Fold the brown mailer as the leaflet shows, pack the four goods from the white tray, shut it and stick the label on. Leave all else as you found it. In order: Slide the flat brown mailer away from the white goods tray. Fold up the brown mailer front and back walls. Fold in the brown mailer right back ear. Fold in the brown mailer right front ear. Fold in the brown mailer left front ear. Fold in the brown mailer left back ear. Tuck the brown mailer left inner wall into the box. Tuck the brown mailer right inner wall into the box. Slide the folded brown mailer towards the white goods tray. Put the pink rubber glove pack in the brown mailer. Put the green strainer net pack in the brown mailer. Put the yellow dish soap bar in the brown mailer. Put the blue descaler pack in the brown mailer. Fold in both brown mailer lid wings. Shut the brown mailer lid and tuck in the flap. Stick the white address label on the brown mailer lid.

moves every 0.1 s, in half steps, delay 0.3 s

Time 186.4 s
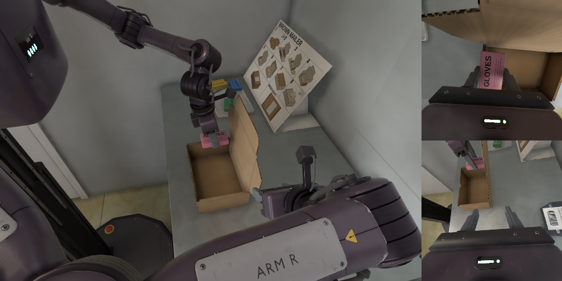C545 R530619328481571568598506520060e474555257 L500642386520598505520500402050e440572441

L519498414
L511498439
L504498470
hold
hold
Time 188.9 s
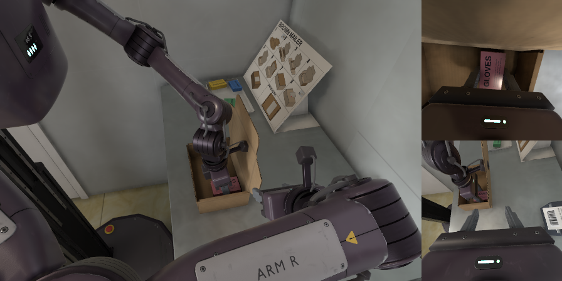C545 R530619328481571568598506520060e474555257 L507662359520598504520500402050e450574418

hold
L499498502500500500514
L499498502500500500509
hold
L497498501
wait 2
L497486501
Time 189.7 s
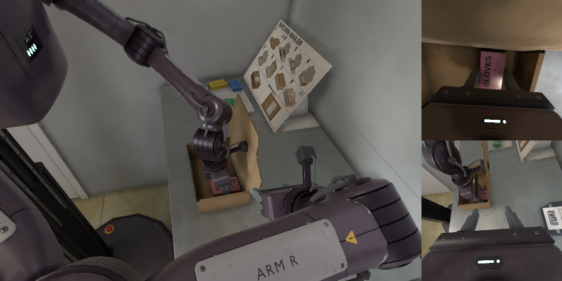C545 R530619328481571568598506520060e474555257 L507662359520598504520500402059e450574417

L496466502e509490505
L498440503e513486510
L498418503e512486507
L491420523500502500505e506488522
L482442557
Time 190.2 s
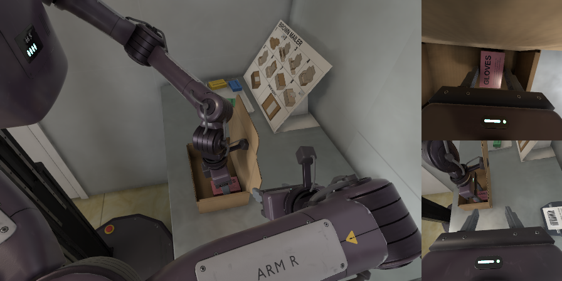C545 R530619328481571568598506520060e474555257 L507655359520598504520500402059e451572419

L475468592500502500512
L469486614
L465496626501504503508
L466498627
L468498623500504500506
